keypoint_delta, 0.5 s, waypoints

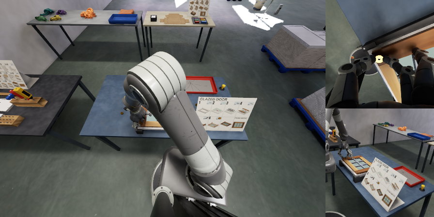R -169 756 363, 0 100 0, 46 0 89, 18, tips 0 -23 175, 30 94 176, 0 18 178, -30 94 176. Base. Head 11 57. Camera 1679, 0 84 54, 100 0 0

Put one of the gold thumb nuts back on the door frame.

R501500499479501517522501483t500498500i500500500m500503500r500500500 B500500500 E500500
